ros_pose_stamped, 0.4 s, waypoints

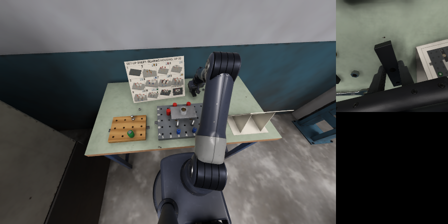R 663 -111 46, 31 3 -95, -14 99 -1, 30. Base. Head -5 55. Camera 15 147 695, 57 -5 -82, -8 -100 0
pose: {position: {x: 0.6634, y: -0.1107, z: 0.0462}, orientation: {x: -0.071, y: 0.985, z: 0.005, w: 0.160}}
gripper: {position: 0.0296}
base: {forward: 0.0000, left: 0.0000, turn_left: 0.000}
head: {pan: -0.084, tilt: 0.960}

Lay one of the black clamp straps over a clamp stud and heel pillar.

pose: {position: {x: 0.5834, y: -0.1248, z: 0.0967}, orientation: {x: -0.321, y: 0.932, z: 0.039, w: 0.167}}
gripper: {position: 0.0000}
